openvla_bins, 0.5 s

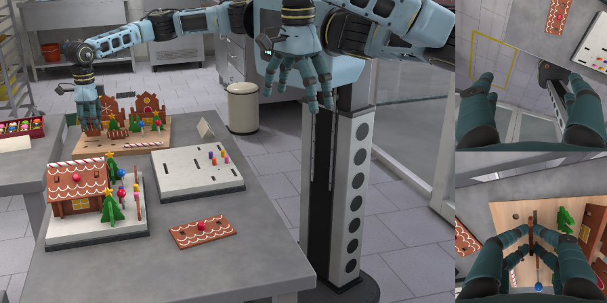R -421 -85 1405, 4 91 41, -5 -41 91, 1, tips 19 -9 130, 19 8 131, -19 9 130, -19 -8 131. L 130 -106 857, 4 91 41, -56 -32 77, 112, tips 19 66 131, 19 -66 131, -19 -66 131, -19 66 131. Base. Camera 563, -4 -91 -41

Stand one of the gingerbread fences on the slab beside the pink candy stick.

205 130 75 131 184 153 0 128 128 128 128 128 128 128 128 128 128 128 128 128 128 128 128 128 128 255 128 128 128 128 128 128 128 128 128 128 128 128 128 128 128
